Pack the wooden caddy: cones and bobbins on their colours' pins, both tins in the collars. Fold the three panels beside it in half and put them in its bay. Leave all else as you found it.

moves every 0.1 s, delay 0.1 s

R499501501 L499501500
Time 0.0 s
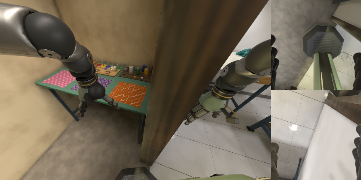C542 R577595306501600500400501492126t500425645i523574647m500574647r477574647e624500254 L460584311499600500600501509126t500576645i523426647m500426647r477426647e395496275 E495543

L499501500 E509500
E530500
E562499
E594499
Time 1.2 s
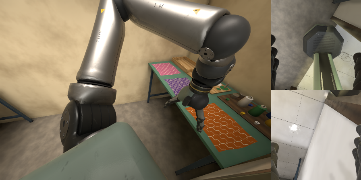C541 R605595199500600499446500584126t500425645i523574647m500574647r477574647e582500133 L554585304500600501555501416126t500576645i523426647m500426647r477426647e492497344 E557542

hold
hold
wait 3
E498500
E484500
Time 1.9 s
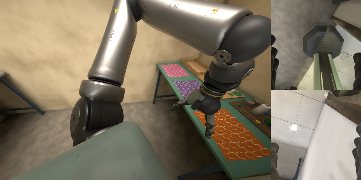C541 R603595193500600499450500587126t500425645i523574647m500574647r477574647e577500128 L558585301500600501550501413126t500576645i523426647m500426647r477426647e498497345 E560542

E457500
E423500
E392500
E371500
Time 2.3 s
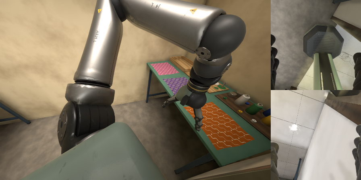C542 R608595210500600499437500578126t500425645i523574647m500574647r477574647e591500141 L546585309500600501563501422126t500576645i523426647m500426647r477426647e480497343 E551542

E361500
E365500
E381500
E411500
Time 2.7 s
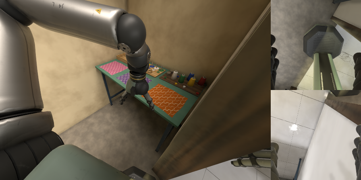C542 R601595270500600499405500531126t500425645i523574647m500574647r477574647e625500204 L496584320499600501595501469126t500576645i523426647m500426647r477426647e422497313 E518542

E447500
hold
hold
hold
